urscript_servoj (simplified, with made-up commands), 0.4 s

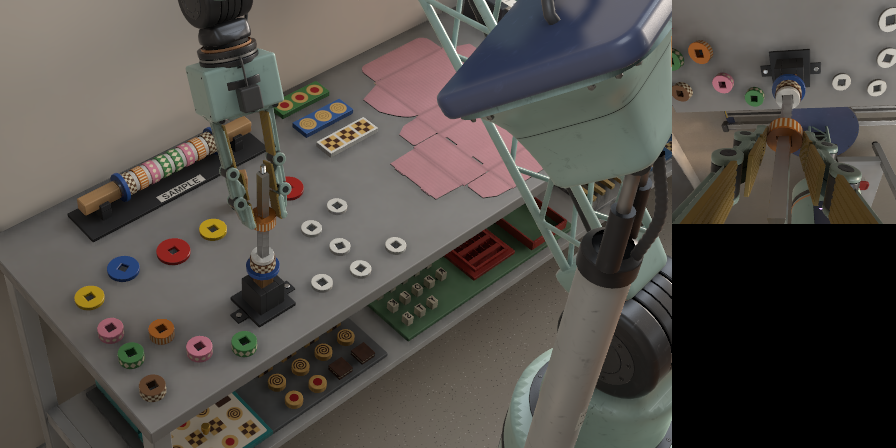R joints -6 39 106 9 60 11, 625 112 227, -44 9 -89, -20 -98 0, 41. Torso joints 151. Base. Camera -367 886 1463, 51 -48 -71, -65 -76 4
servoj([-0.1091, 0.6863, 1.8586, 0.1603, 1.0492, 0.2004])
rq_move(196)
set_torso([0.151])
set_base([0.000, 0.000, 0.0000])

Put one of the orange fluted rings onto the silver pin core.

servoj([-0.1102, 0.7496, 1.8845, 0.1693, 0.9466, 0.1843])
rq_move(204)
set_base([0.000, 0.000, 0.0001])
